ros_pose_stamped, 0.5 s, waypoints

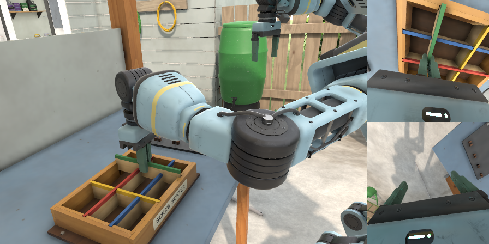R 503 15 1039, 0 0 -100, 0 100 0, 110. L 405 628 859, 1 1 -100, -43 91 0, 5. Base. Camera -111 894 1207, 73 -56 -38, -62 -78 -6
right_pose: {position: {x: 0.5034, y: 0.0151, z: 1.0390}, orientation: {x: 0.000, y: 1.000, z: 0.000, w: 0.000}}
right_gripper: {position: 0.1100}
left_pose: {position: {x: 0.4045, y: 0.6280, z: 0.8589}, orientation: {x: -0.218, y: 0.976, z: 0.003, w: 0.004}}
left_gripper: {position: 0.0048}
base: {forward: 0.0000, left: 0.0000, turn_left: 0.000}

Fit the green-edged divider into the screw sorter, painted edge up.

right_pose: {position: {x: 0.5038, y: 0.0153, z: 1.0388}, orientation: {x: 0.000, y: 1.000, z: 0.000, w: 0.000}}
left_pose: {position: {x: 0.4054, y: 0.6284, z: 0.8463}, orientation: {x: -0.218, y: 0.976, z: 0.005, w: 0.012}}
left_gripper: {position: 0.0000}
base: {forward: -0.0005, left: 0.0001, turn_left: 0.000}
